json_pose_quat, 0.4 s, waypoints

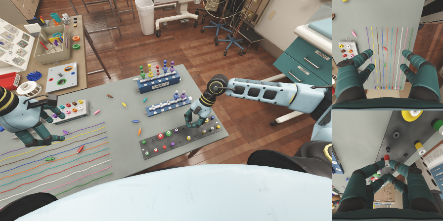R 333 -170 67, -24 37 -90, -84 -55 0, 4, tips 18 -11 129, 19 9 131, -19 5 130, -19 -4 131. L 314 303 253, 0 0 -100, -98 -19 0, 61, tips 18 38 131, 19 -39 131, -19 -38 131, -19 38 131. Base. Head -10 60. Camera 118 -11 608, 49 -9 -87, -17 -99 0
{"right": {"position": [0.333, -0.170, 0.067], "rotation": [0.106, -0.857, 0.464, 0.198], "gripper": 0.004, "thumb": [0.018, -0.011, 0.129], "index": [0.019, 0.009, 0.131], "middle": [-0.019, 0.005, 0.130], "ring": [-0.019, -0.004, 0.131]}, "left": {"position": [0.314, 0.303, 0.253], "rotation": [0.002, 0.770, -0.638, 0.001], "gripper": 0.061, "thumb": [0.018, 0.038, 0.131], "index": [0.019, -0.039, 0.131], "middle": [-0.019, -0.038, 0.131], "ring": [-0.019, 0.038, 0.131]}, "base": [0.000, 0.000, 0.000], "head": [-0.173, 1.050]}

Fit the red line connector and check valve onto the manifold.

{"right": {"position": [0.305, -0.113, 0.098], "rotation": [0.105, -0.857, 0.464, 0.199], "gripper": 0.000, "thumb": [0.018, 0.014, 0.115], "index": [0.019, -0.029, 0.101], "middle": [-0.019, -0.030, 0.100], "ring": [-0.019, 0.033, 0.099]}, "left": {"rotation": [-0.002, 0.767, -0.642, 0.000], "index": [0.019, -0.038, 0.131], "middle": [-0.019, -0.039, 0.131], "ring": [-0.019, 0.039, 0.131]}}
